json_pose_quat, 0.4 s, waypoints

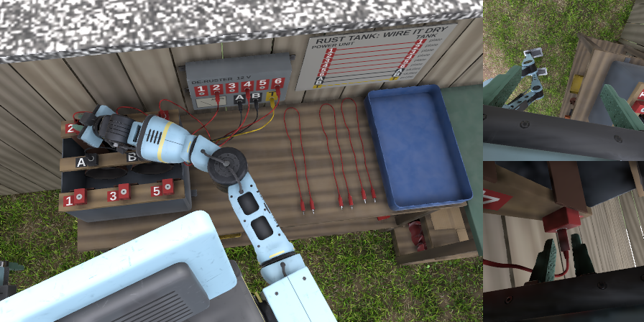R 759 54 1011, 65 53 -55, -63 78 0, 22. L 356 317 1101, 0 -1 -100, 93 -36 0, 110. Base. Camera 123 -149 2075, 28 -15 -95, -45 -89 1
{"right": {"position": [0.759, 0.054, 1.011], "rotation": [0.449, -0.294, 0.828, 0.159], "gripper": 0.022}, "left": {"position": [0.356, 0.317, 1.101], "rotation": [0.003, 0.826, 0.564, -0.001], "gripper": 0.110}, "base": [0.000, 0.000, 0.000]}

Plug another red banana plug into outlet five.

{"right": {"position": [0.746, 0.043, 1.029], "rotation": [0.442, -0.289, 0.834, 0.160]}}
